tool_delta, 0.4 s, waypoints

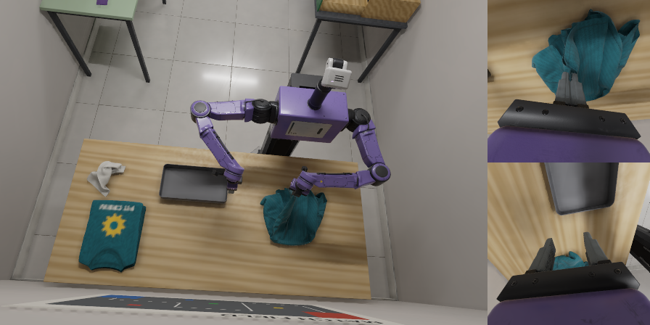R 77 1447 452, 0 100 0, 4 0 100, 56. L 415 1475 432, 0 100 0, 92 0 -40, 5. Base. Camera 2479, 9 92 37, 100 -10 0

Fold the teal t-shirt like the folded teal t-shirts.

R500500500500500500500 L481559458500500521501 B500500500
